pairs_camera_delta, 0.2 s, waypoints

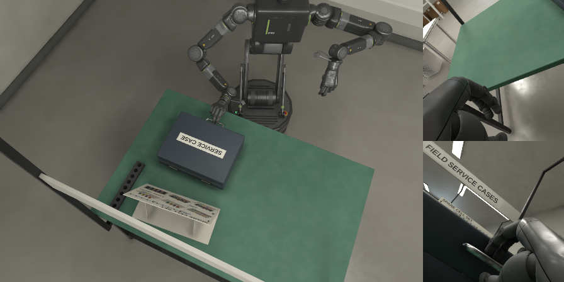R 25 -105 1938, -38 93 0, -18 -7 -98, 24, tips 15 27 125, 24 67 126, 6 66 125, -10 40 66, -21 39 60. L 603 -279 1876, -6 45 89, 17 -87 46, 27, tips 15 -26 124, 23 -67 125, 6 -68 125, -10 -41 66, -22 -39 59. Base. Camera 2564, -1 -45 -90

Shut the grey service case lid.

R: position x=+2 y=-3 z=-1 thumb thumb_x=+0 thumb_y=+0 thumb_z=+0 index index_x=+0 index_y=+0 index_z=+0 middle middle_x=+1 middle_y=+0 middle_z=+0 ring ring_x=+0 ring_y=+0 ring_z=+0 little little_x=+0 little_y=+0 little_z=-1 | L: position x=+0 y=+0 z=+0 rotation rx=+0.0 ry=+0.1 rz=+0.0 thumb thumb_x=+0 thumb_y=+0 thumb_z=+0 index index_x=+0 index_y=+0 index_z=+0 middle middle_x=+0 middle_y=-1 middle_z=+0 ring ring_x=+0 ring_y=+0 ring_z=+0 little little_x=+0 little_y=+0 little_z=+0 | base forward=+0 left=+0 turn_left=+0.0
